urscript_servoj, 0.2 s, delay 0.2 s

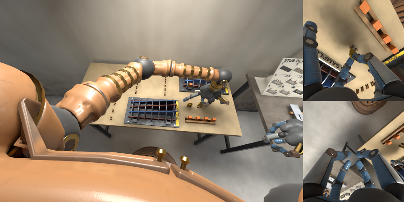R joints 106 84 -101 135 78 -86 16, 378 -517 247, 0 0 -100, 97 23 0, 28, tips 0 -24 179, 24 0 179, 0 24 179, -24 0 179. L joints -3 64 -89 75 64 -85 91, 601 -216 83, 0 0 -100, -98 -22 0, 0, tips 0 8 178, 133 0 168, 0 -10 179, -131 0 168. Torso joints 481. Base. Head 17 62. Camera 98 14 867, 45 14 -88, 29 -96 0
servoj([1.8553, 1.4733, -1.7615, 2.3485, 1.3653, -1.5011, 0.2726]) # right
rq_move(218) # right
set_thumb([0.000, -0.024, 0.179]) # right
set_index([0.024, 0.000, 0.179]) # right
set_middle([0.000, 0.024, 0.179]) # right
set_ring([-0.024, 0.000, 0.179]) # right
servoj([-0.0466, 1.1198, -1.5500, 1.3120, 1.1240, -1.4774, 1.5931]) # left
rq_move(255) # left
set_thumb([0.000, 0.008, 0.178]) # left
set_index([0.133, 0.000, 0.168]) # left
set_middle([0.000, -0.010, 0.179]) # left
set_ring([-0.131, 0.000, 0.168]) # left
set_torso([0.481])
set_base([0.000, 0.000, 0.0000])
set_head([0.2974, 1.0748])

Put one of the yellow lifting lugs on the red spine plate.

rq_move(217) # right
set_thumb([0.000, -0.025, 0.178]) # right
servoj([0.0038, 1.2277, -1.4961, 1.4658, 1.2176, -1.6021, 1.6307]) # left
set_thumb([0.000, -0.019, 0.158]) # left
set_index([0.119, 0.000, 0.176]) # left
set_middle([0.000, 0.030, 0.145]) # left
set_ring([-0.119, 0.000, 0.175]) # left
set_base([0.000, 0.000, -0.0003])
set_head([0.2964, 1.0748])
